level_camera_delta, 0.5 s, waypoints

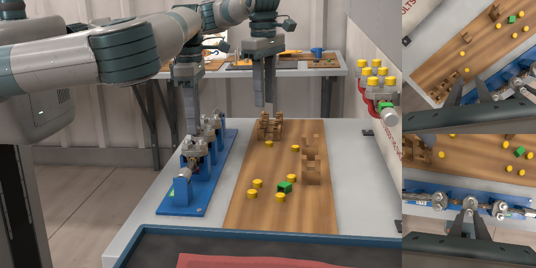R -39 352 1079, 0 100 0, -20 0 -98, 26. L 148 316 1162, 0 100 0, -67 0 -75, 35. Camera 447, -2 33 95, 100 6 0

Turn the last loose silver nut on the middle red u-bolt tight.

R503500503500596500474 L500500500
